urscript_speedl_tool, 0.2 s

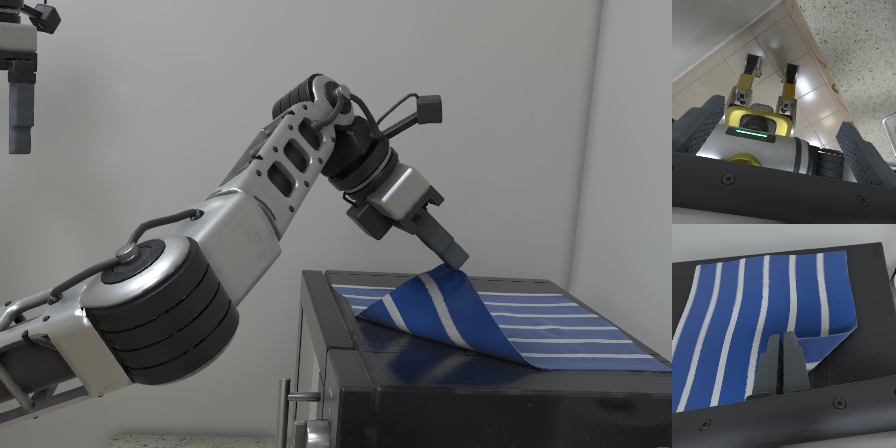R 132 173 890, 72 65 25, 33 0 -95, 2. L -370 93 955, 0 100 0, 78 0 -62, 110. Camera 536, 1 17 99, 100 -7 0

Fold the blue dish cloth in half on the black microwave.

speedl(in_tool([0.140, -0.275, 0.184, 0.55, -0.01, -0.49]), a=5) # right
rq_move(243) # right
speedl(in_tool([0.000, 0.000, 0.000, 0.00, 0.00, 0.00]), a=5) # left
rq_move(0) # left
